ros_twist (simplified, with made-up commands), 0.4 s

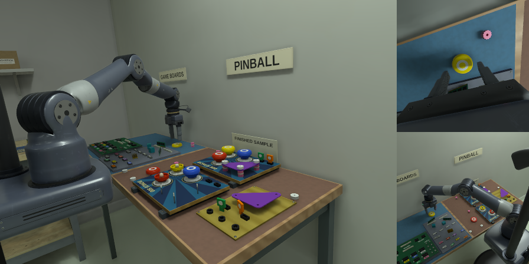R 620 346 37, 0 -1 -100, -1 -100 1, 66. Base. Camera 12 -725 312, 56 80 -21, 80 -59 -9

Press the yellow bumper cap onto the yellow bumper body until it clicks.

twist: {linear: {x: 0.003, y: 0.004, z: -0.011}, angular: {x: 0.00, y: 0.00, z: 0.00}}
gripper: {position: 0.066}
cmd_vel: {linear: {x: 0.000, y: 0.000}, angular: {z: 0.000}}
